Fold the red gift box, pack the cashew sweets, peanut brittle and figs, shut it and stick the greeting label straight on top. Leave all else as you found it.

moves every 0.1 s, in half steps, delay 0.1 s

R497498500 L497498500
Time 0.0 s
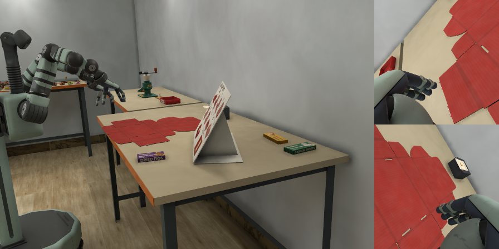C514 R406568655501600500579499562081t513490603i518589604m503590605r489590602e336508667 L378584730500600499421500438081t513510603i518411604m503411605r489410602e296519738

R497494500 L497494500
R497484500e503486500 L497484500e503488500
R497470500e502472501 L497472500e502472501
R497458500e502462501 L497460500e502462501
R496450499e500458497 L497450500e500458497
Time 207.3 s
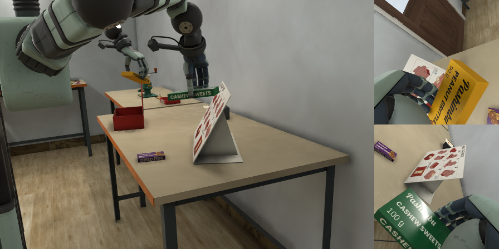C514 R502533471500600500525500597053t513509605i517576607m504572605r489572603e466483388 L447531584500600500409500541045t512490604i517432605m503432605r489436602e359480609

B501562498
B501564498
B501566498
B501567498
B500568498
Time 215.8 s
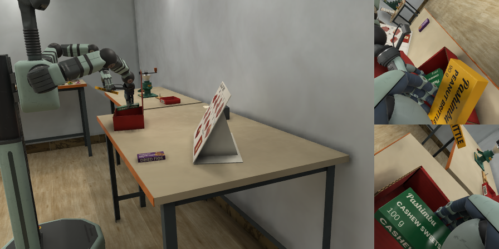C514 R411589733500600500484500599053t513508605i517576607m503571605r489572603e407516643 L374567763500600500448500586045t513489604i518432605m503432605r489436602e300507769

L498500496
hold
hold
hold
R500538497
R500576497
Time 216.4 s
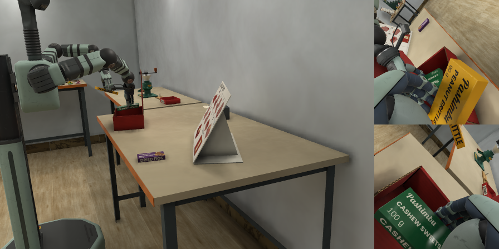C514 R411589733500600500484500599053t513508605i517576607m503571605r489572603e407516643 L374567763500600500448500586045t513489604i518432605m503432605r489436602e300507769

R498592496
R500586497
R497564498
R497538498
R498516496
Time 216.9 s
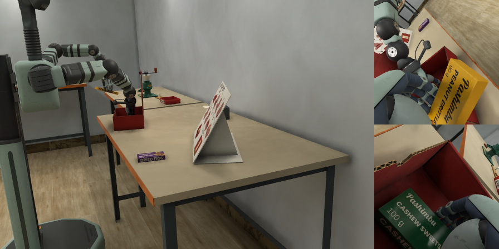C514 R411612733500600500484500599053t513508605i517576607m503571605r489572603e407531647 L374567764500600500448500586045t513489604i518432605m503432605r489436602e300507769

hold
hold
Lt499486498
Rt499509499m500493499
Rt500503500m500497500r500499500
Rt500499500m500501500r500501500
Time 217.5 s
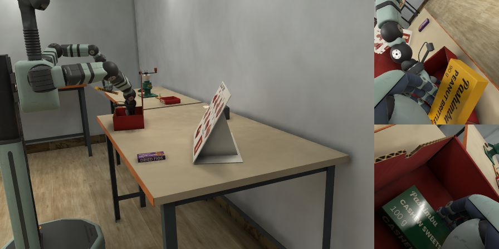C514 R411613733500600500484500599053t513508605i517576607m503571605r489572603e407531647 L374567763500600500448500586045t513489604i518432605m503432605r489436602e300507769

Ri500501500
Rt500499500i500502500m500501500r500502500
Ri500502500m500501500
Rt500497500i500504500m500503500r500503500
Rt500492500i500508498m500509500r500509500
Rt500487500i500510497m501515500r500511500
Rt500486499i500509497m501519499r500512500
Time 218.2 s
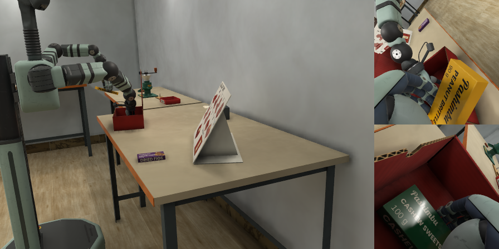C514 R411613733500600500484500599066t513501605i517583606m503578605r489579603e407531647 L374567763500600500448500586045t513489604i518432605m503432605r489436602e300507769

Ri500505499m501517498
Rm500507499r500505499
Rm500498500
Rm500494501
hold
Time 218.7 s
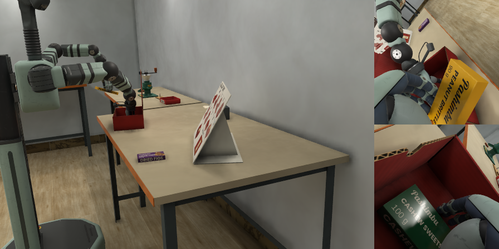C514 R411613733500600500484500599081t513490603i517589604m504592605r489589602e407531647 L374567763500600500448500586045t513489604i518432605m503432605r489436602e300507769

hold
hold
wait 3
R500488497
R500450497
R500410497e504448488
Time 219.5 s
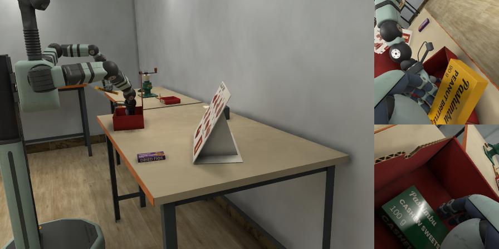C514 R411611733500600500484500599081t513490603i517589604m504590605r489590602e407531647 L374567763500600500448500586045t513489604i518432605m503432605r489436602e300507769

R500392497e501438486
R500396490e499440484
R505420459
R512446427
R517466406500498500500
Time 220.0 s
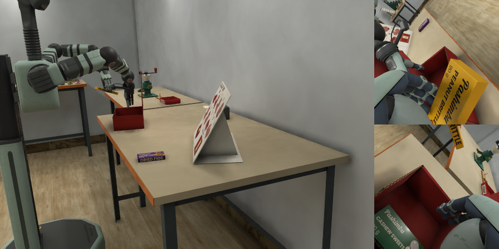C514 R412587727500600500484500599081t513490603i517589604m504590605r489590602e409514640 L374567764500600499448501586045t513489604i518432605m503432605r489436602e300507769

R520480398 L504498491501502498500
R520488395 L527508470503510492500
R522490397499498502500e519490407 L554520448507516488500
R523492398 L564526438506518485500
R523494398500498500500 L566528434505520484500
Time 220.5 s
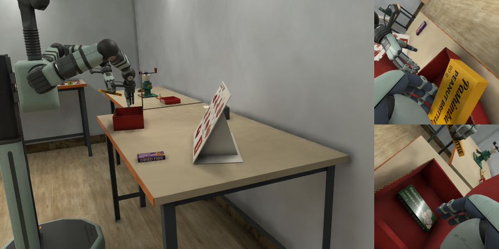C514 R418582700500600500483500599081t513490603i517589604m504590605r489590602e415507614 L383570756506600502456501590045t513489604i518432605m503432605r489436602e304507769

R523496398500498500500 L565530436505520484500
R525496399 L564532438505520484500
R525498399500498500500 L562534439506520482500
R526498397e486508415 L561538441506520482500e567518490
R526498397499498502500e482512420 L556548444506520485500
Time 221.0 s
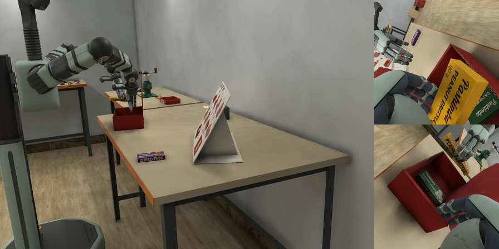C514 R426581670500600501481499598081t513490603i517589604m504590605r489590602e413506584 L403581738523597505476501597045t513489604i518432605m503432605r489436602e323508768

R528500399499498502500e477510426 L547554453506518485500
R529502400e474510434 L526536472503512490500
R528502401498498499500e474512438
R528502401498498499500
R528502401
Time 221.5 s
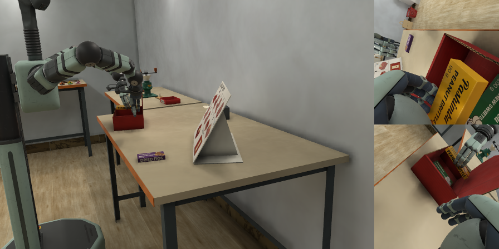C514 R434582645500600500480500598081t513490603i517589604m504590605r489590602e407508567 L410589731530595504485500599045t513489604i518432605m503432605r489436602e332512766

R530506403500498500500
R532508402
R534508403
R533508405497498500500
R533512405
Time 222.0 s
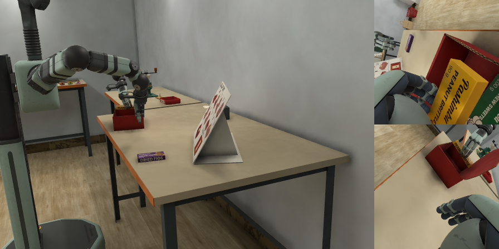C514 R443584618500600501479499598081t513490603i517589604m504590605r489590602e400511555 L410589731530595504485500599045t513489604i518432605m503432605r489436602e332512766

R533514405500498500500
R534518403500498500500
R534522406
R535530409
R533538415498498499500
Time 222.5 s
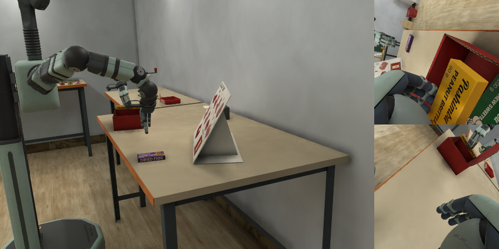C514 R454590589500600501477499597081t513490603i517589604m504590605r489590602e401513556 L410588731530595505485500599045t513489604i518432605m503432605r489436602e332512766

R528554429
R522566444
R510544470
R502514491
hold
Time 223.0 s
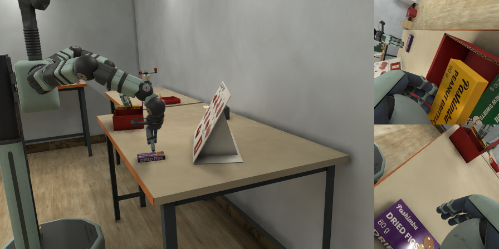C514 R460602577500600500476500597081t513490603i517589604m504590605r489590602e407521560 L410589731530595505485500599045t513489604i518432605m503432605r489436602e332512766

hold
hold
hold
R496498502 L499498502
hold
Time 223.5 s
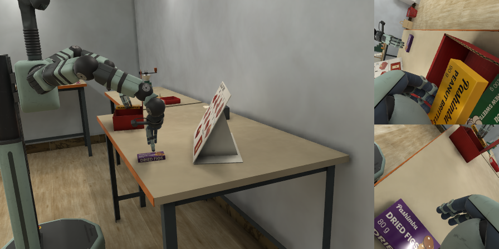C514 R460602577500600500476500597081t513490603i517589604m504590605r489590602e407521560 L410588731530595505485500599045t513489604i518432605m503432605r489436602e332512766

R496496502
hold
hold
hold
hold
hold
hold
hold
hold
hold
hold
hold
hold
hold
Lt501487498m501506499
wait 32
R492522507500504500500t500506501i500494501m500497500r501497500 L498530503500504500500
R489548512500506500500t500509501i500492501m500495500r501494500 L495560506500508500500
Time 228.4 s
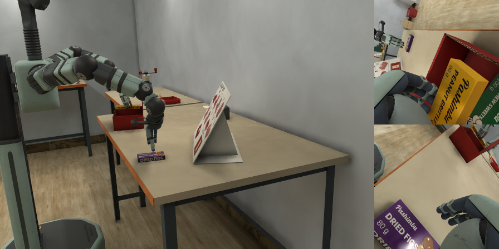C514 R460602577500600500476500597081t513490603i517589604m504590605r489590602e407520560 L410588731530595505485500599045t513489604i518432605m504432605r489436602e332512766

R493554510500506500500t500508501i500492501m500494500 L494574508500508500500
R496542505t500506500i500494500m500494500r500494500 L495570506501508498500
R496524502t500505500i500495500m500494500r500494500 L495552504501506498500
Rt500505500i500495500m500495500r500494500 L494528501t499486498
Rt500506500i500495500m500495500r500494500 L497514500
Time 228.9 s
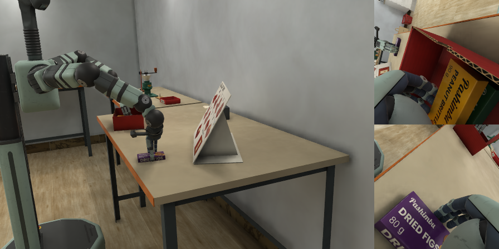C514 R459614579500600500480500598067t513500604i517578605m504582605r490581602e407527559 L410606733531595503492500600045t513489604i518432605m504432605r489436602e337519765

Rt500506500i500495500m500495500r500494500 L497508500
Rt500505500i500495500m499495500r500494500
Rt499500500i501500500m499495500r500494500
Rm500495500r500495500 L497502500499500502500
Rm500495500r499500500
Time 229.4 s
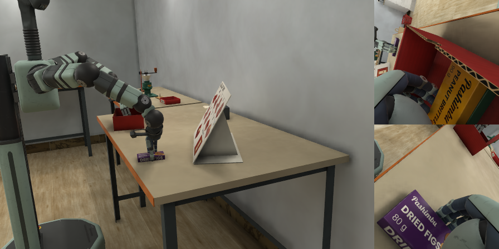C514 R458614579500600500480500598056t513505604i517573605m503574605r490573602e407527559 L410608733532595503492500600045t513489604i518432605m504432605r489436602e338521765

Rt500501500m500495500r500501500
Rt500504500i500498500m500500501r500499500
Rt500510500i499495500m500499500r500499500
Rt500515500i499493500m500498500r500498500
R497498500i500493500m500496499r500498500
Rt500514499i500492500m500494499
Rr500497500
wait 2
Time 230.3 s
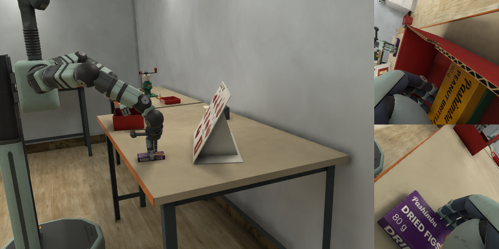C514 R458614579500600500480500598053t513506604i518571605m503571605r489571602e407527559 L410608733531595502492501600045t513489604i518432605m504432605r489436601e338521765

L497498500500500500500
hold
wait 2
R490454513 Lt500488499m500505499
R483412527 Lt500495500i500503500m500502500
R470404547 L496500502t500501500i500499500m500499500r500499500
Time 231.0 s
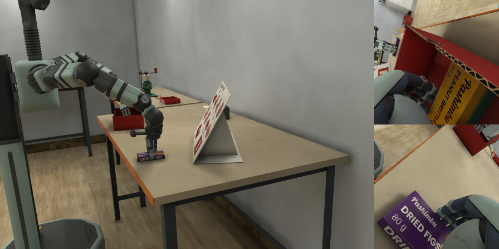C514 R458610580500600500480500598053t513506604i518571605m503571605r489571602e406524558 L410608733531595502492500600045t513489604i518432605m504432605r489436602e338521766

R460418565 L496494502
R455434578 L499464502i500499500m500499500r500498500
R453446584500502500500 L500430500t500501500i500499500m500499500r500498500
R452454589e483496485 L498412499t500502500i500498500m500498500r500497500
R452462592 L497414500500498503500t500505500i500495500m500495500r500491500
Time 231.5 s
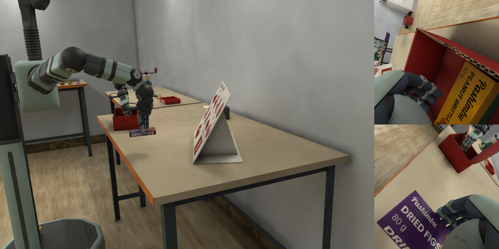C514 R448590598500600500481500598053t513506604i518571605m503571605r489571602e397512552 L410600733531595502492500600048t513491604i518430605m504430606r489434602e336516765

R454470596 L493432502496486505500t500508500i500492500m500492500r500488500
R458474598 L490448503495472506500t500510500i500490500m500490500r500488500
R456476600500502500500 L482456507494468508500t500509500i500491500m500491500r500491500
R456480600t499514499 L476460509494468508500i500495500r500494500
R458482601 L470464510494466508500
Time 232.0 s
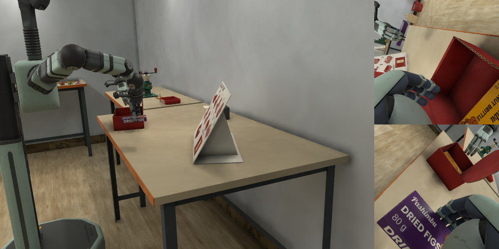C514 R436582624500600499481501598053t513506604i518571605m503571605r489571602e398510554 L407582734526596504475502597070t513502604i518419606m504419606r489420602e327508766

R460486602 L467468511493466510500e453502513
R461488603 L466470509493468510500e454506511
R464490603502502501500 L464472511496468509500
R467492602e536488576 L462472511496466509500
R468494601e534490582 L462474511494466508500
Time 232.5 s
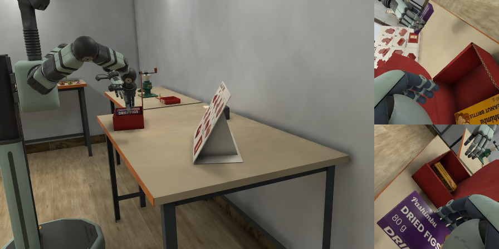C514 R425579652500600500482500598053t513506604i518571605m503571605r489571602e406503570 L399574737516599505446504584075t513505604i518417606m504417606r489417602e313508769

R471496603501502498500e528490590 L462478511494468508500
R473496604e523492597 L459478512494468508500
R473498604e518498597 L459480512494468511500
R476500604 L459480512494468511500
R478502603 L459480512494468508500
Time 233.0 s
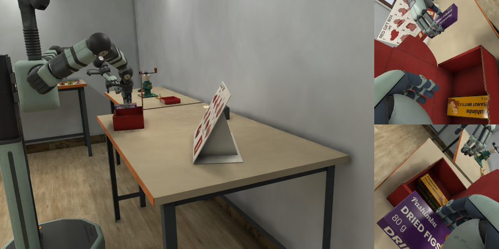C514 R417578682500600500483500599053t513506604i518571605m503571605r489571602e413500594 L388568740506600503422503563075t513505604i518417606m504417606r489417602e300511771

R480502605 L462480511495468506500
R480506605500502500500 L475488507498480506500
R483510604
R488514603501502498500
R491518603503502500500
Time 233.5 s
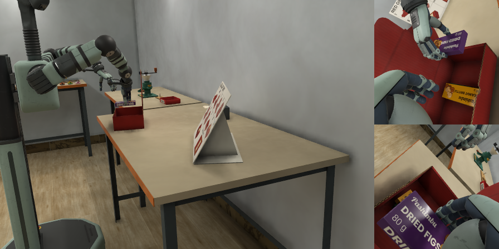C514 R412580711500600499484501599053t513506604i518571605m503571605r489571602e412503623 L380565743500600500410500544075t513505604i518417606m504417606r489417602e293514771

R493532594
R496544579
R498530546
R499508512
hold
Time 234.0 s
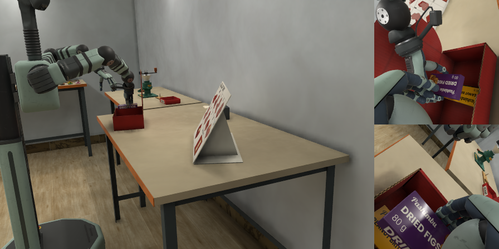C514 R410589735499600499484500599053t513506604i518571605m503571605r489571602e405514645 L380565743500600500410500545075t513505604i518417606m504417606r489417602e293514771

hold
hold
hold
R500498497
R502498494
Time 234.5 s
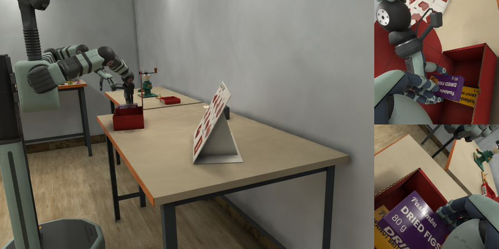C514 R411589734500600500485500599053t513506604i518571605m503571605r489571602e405514645 L380565743500600500411500545075t513505604i518417606m504417606r489417602e293514771

hold
hold
hold
hold
R497522500e501522508
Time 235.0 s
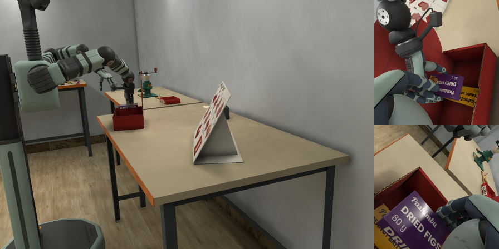C514 R411589734500600500485500599053t513506604i518571605m503571605r489571602e405514645 L380565743500600500411500545075t513505604i518417606m504417606r489417602e293514771

R496546502e502540514
R496556502e501546516
R499554502
R497540500
R497526498
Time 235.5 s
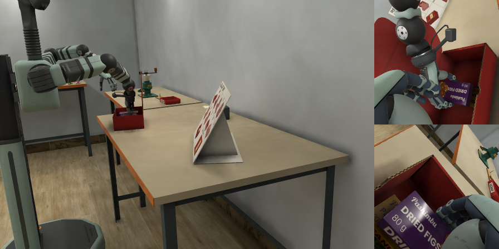C514 R411601735500600500485500599053t513506604i518571605m503571605r489571602e405522647 L380565743500600500411500545075t513505604i518417606m504417606r489417602e293514771

R498514496
R500508497500502500500
hold
hold
Rt499511500i500495500m501497500r500498500
Rt500504500i500498500m500499500r500499500
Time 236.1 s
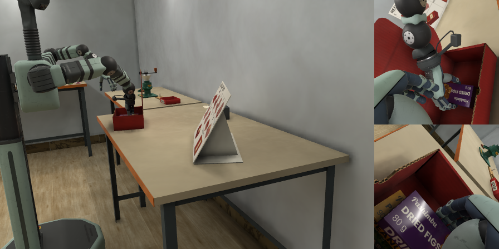C514 R411604735500600500485500599055t512504604i518572605m503572605r489571602e405525648 L380565743500600500411500545075t513505604i518417606m504417606r489417602e293514771

Rt500499500i500501500m500501500r500501500
hold
Ri500501500m500501500r500501500
Rt500499500i500501500m500501500r500502500
Rt500497500i500503500m500503500r500503500
Rt500493500i500507500m500507500r500508500
Rt500492500i500509500m500510500r500510500
Rt500493500i500508500m500509500r500509500
Ri500505500
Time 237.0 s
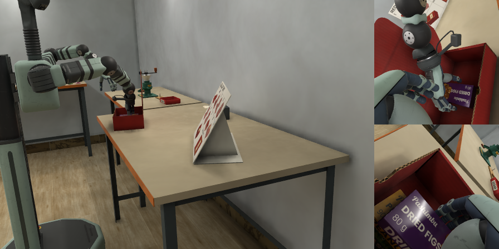C514 R411605735500600500486500599072t512496604i518581606m503581605r489581602e405525648 L380565743500600500411500545075t513505604i518417606m504417606r489417602e293514771

Rt500499500
hold
hold
R500492497
R500466497
R500442497
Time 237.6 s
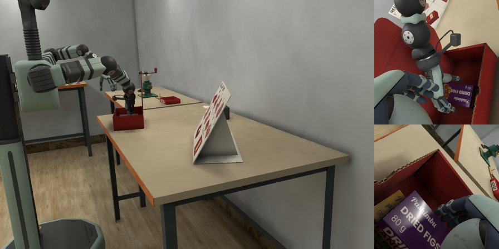C514 R411603735500600500485500599078t512494604i518584606m503584605r489585602e405525648 L380565743500600500411500545075t513505604i518417606m504417606r489417602e293514771

R498432496
R499430492
R503432465500504500500
R510436436500510500500
R516448415500510500500e528454419
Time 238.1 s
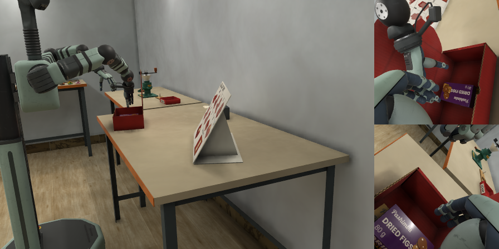C514 R411585731500600500488500599078t512494604i518584606m503584605r489585602e406512643 L380565743500600500411500545075t513505604i518417606m504417606r489417602e293514771

R516460405500510500500e528464411 L499498494500500500500
R516470400500512500500
R516474400500512500500 L498498499
R515478399500512500500
R515478399500510500500
